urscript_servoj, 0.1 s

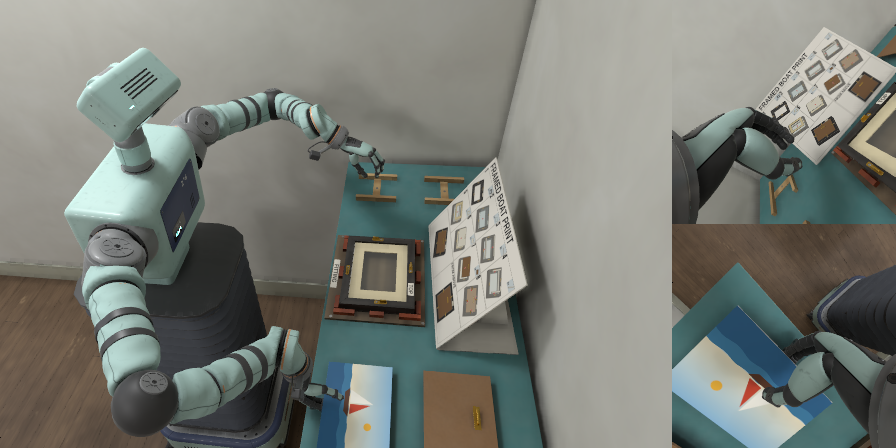R joints 75 77 -98 118 72 -59 -91, 467 -303 27, 83 0 -56, -56 0 -83, 38, tips 13 14 104, 20 65 106, 5 64 105. L joints 42 69 -25 127 65 -83 76, 512 241 222, 33 -5 -94, -93 14 -34, 21, tips 13 -22 104, 20 -56 106, 6 -56 105. Torso joints 281. Base. Camera 573 -752 1017, -12 70 -70, 99 12 -4
servoj([1.3115, 1.3386, -1.7049, 2.0639, 1.2502, -1.0373, -1.5812]) # right
rq_move(136) # right
set_thumb([0.013, 0.014, 0.104]) # right
set_index([0.020, 0.065, 0.106]) # right
set_middle([0.005, 0.064, 0.105]) # right
servoj([0.7345, 1.1978, -0.4385, 2.2118, 1.1390, -1.4455, 1.3181]) # left
rq_move(188) # left
set_thumb([0.013, -0.022, 0.104]) # left
set_index([0.020, -0.056, 0.106]) # left
set_middle([0.006, -0.056, 0.105]) # left
set_torso([0.281])
set_base([0.000, 0.000, 0.0000])

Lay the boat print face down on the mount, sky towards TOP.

rq_move(163) # right
set_thumb([0.013, 0.018, 0.104]) # right
set_index([0.020, 0.059, 0.106]) # right
set_middle([0.005, 0.059, 0.105]) # right
